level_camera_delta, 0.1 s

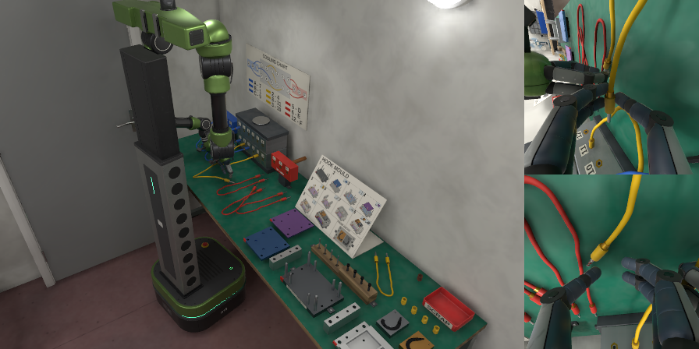R -193 1284 1846, 14 99 10, -51 -1 86, 28, tips 0 -23 145, 12 22 147, -12 22 146. L -243 1262 1922, 52 55 -66, -30 83 46, 7, tips 0 12 144, 12 -11 147, -12 -14 147. Base. Camera 2150, 0 57 82, 100 1 0

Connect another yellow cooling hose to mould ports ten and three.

R497494490506523512500t500500500i500500500m500500500 L500500500503496502493t500480490i500519491m500519492 B500500500
